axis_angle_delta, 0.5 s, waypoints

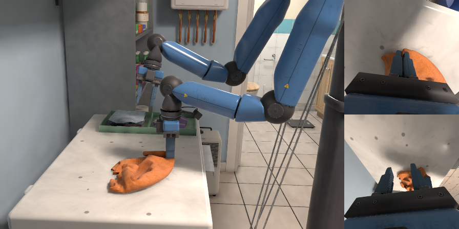R 573 -112 171, 17 31 -94, -98 -8 -20, 43. L 467 86 48, 0 0 -100, -7 100 0, 7. Base. Camera 433 1150 502, 3 -96 -29, -100 -4 2

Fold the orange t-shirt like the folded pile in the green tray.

right position: -0.1 0.7 0.7; rotation: 0.97 0.23 0.00 7.2; gripper: 5.7
left position: 1.4 1.6 5.3; rotation: -0.13 -0.48 0.87 12.5; gripper: 0.4
base: 0.0 0.0 0.0
